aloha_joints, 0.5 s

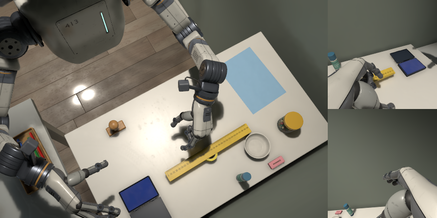R joints 26 42 -1 119 -114 59 -122, 497 -138 1072, 27 84 -47, 96 -20 20, 96, tips 15 -12 123, 21 106 124, 4 106 125, -13 107 122, -28 104 102. L joints 20 23 -5 116 53 -84 31, 448 90 911, -9 -60 -79, -99 13 1, 39, tips 15 -10 124, 15 -84 125, 6 -43 74, -10 -40 66, -21 -39 59. Torso joints 529. Camera 572 -38 1805, -23 14 -96, 49 87 1
[0.345, 0.409, -0.088, 2.019, 0.931, -1.471, 0.550, 0.40, 0.015, -0.010, 0.124, 0.015, -0.084, 0.125, 0.006, -0.043, 0.074, -0.010, -0.040, 0.066, -0.021, -0.039, 0.059, 0.452, 0.731, -0.020, 2.080, -1.997, 1.036, -2.138, 1.00, 0.015, -0.012, 0.123, 0.021, 0.106, 0.124, 0.004, 0.106, 0.125, -0.013, 0.107, 0.122, -0.028, 0.104, 0.102, 0.529]

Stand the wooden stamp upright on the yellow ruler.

[0.104, 0.297, -0.129, 2.258, 1.012, -1.445, 0.565, 0.32, 0.015, -0.015, 0.124, 0.015, -0.077, 0.125, 0.007, -0.043, 0.074, -0.010, -0.041, 0.066, -0.021, -0.039, 0.059, 0.451, 0.731, -0.020, 2.080, -1.998, 1.035, -2.138, 1.00, 0.015, -0.012, 0.123, 0.021, 0.106, 0.124, 0.004, 0.106, 0.125, -0.013, 0.107, 0.122, -0.028, 0.104, 0.102, 0.529]
